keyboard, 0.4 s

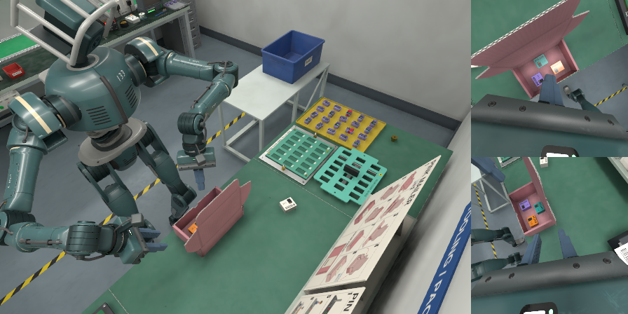R -250 719 357, 51 79 35, 56 1 -83, 35. L -152 735 548, 3 94 -35, -99 -1 -10, 0. Base. Camera 1755, -4 74 67, 100 6 0

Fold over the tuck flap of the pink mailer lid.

L> d8 r47 s26 k1 e16
